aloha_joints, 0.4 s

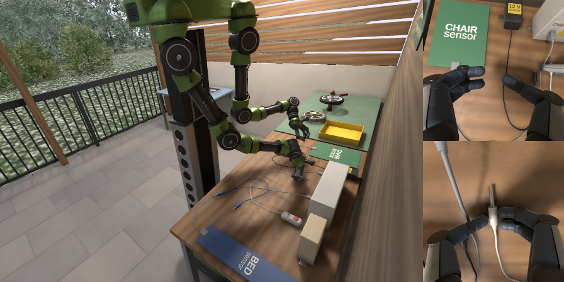R joints -49 19 55 29 -40 120, 434 208 802, 17 0 -98, -2 -100 0, 16, tips 0 -17 129, 12 16 131, -12 16 131. L joints 57 -9 103 51 -110 30, 390 418 926, 59 -1 -81, -2 -100 0, 26, tips 0 22 129, 12 -21 131, -12 -21 130. Torso joints 754. Base. Camera 634 -726 1574, -57 65 -50, 78 61 -9
[0.988, -0.158, 1.801, 0.886, -1.923, 0.525, 0.21, 0.000, 0.022, 0.129, 0.012, -0.021, 0.131, -0.012, -0.021, 0.130, -0.851, 0.325, 0.966, 0.509, -0.695, 2.086, 0.12, 0.000, -0.017, 0.129, 0.012, 0.016, 0.131, -0.012, 0.016, 0.131, 0.754, 0.000, 0.000, 0.000]

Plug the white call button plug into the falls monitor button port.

[0.987, -0.158, 1.801, 0.886, -1.923, 0.525, 0.21, 0.000, 0.022, 0.129, 0.012, -0.022, 0.130, -0.012, -0.022, 0.130, -0.851, 0.325, 0.965, 0.509, -0.695, 2.086, 0.00, 0.000, -0.011, 0.127, 0.012, 0.010, 0.129, -0.012, 0.010, 0.129, 0.754, 0.000, 0.000, 0.000]
